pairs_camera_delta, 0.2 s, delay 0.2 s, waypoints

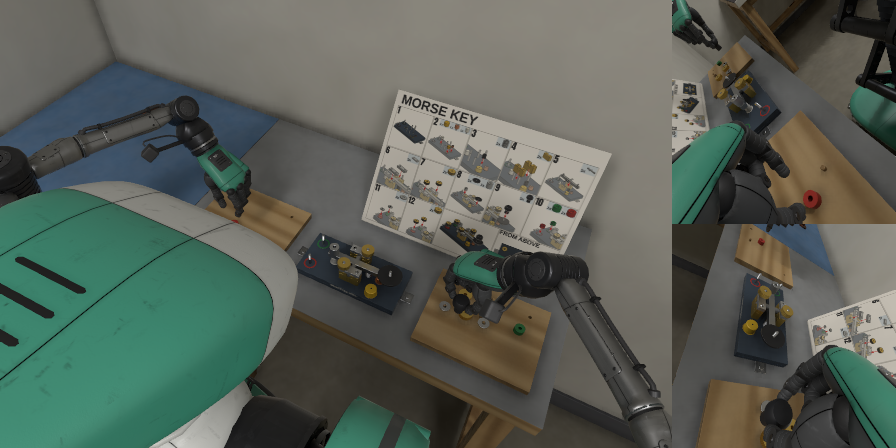R 222 135 848, -1 65 76, -61 -60 51, 14, tips 16 27 124, 16 67 125, 7 45 63, -10 43 56, -22 42 51. L -227 -36 1033, -1 64 77, -80 -46 38, 17, tips 16 -25 125, 15 -69 125, 7 -44 74, -10 -40 66, -21 -39 59. Base. Camera 849, 1 -64 -77

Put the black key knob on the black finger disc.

R: position x=-62 y=-42 z=+35 rotation rx=+0.2 ry=-2.8 rz=-3.8 grip=-14 thumb thumb_x=+1 thumb_y=+13 thumb_z=-3 index index_x=+1 index_y=-12 index_z=-4 middle middle_x=+0 middle_y=+0 middle_z=+0 ring ring_x=+0 ring_y=+0 ring_z=+0 little little_x=+1 little_y=-1 little_z=+0 | L: position x=+0 y=+0 z=+0 grip=-1 thumb thumb_x=+0 thumb_y=-1 thumb_z=+0 index index_x=+0 index_y=+1 index_z=+0 middle middle_x=+0 middle_y=-1 middle_z=-1 ring ring_x=+0 ring_y=-1 ring_z=-1 little little_x=+0 little_y=+0 little_z=+0 | base forward=+0 left=+0 turn_left=+0.0
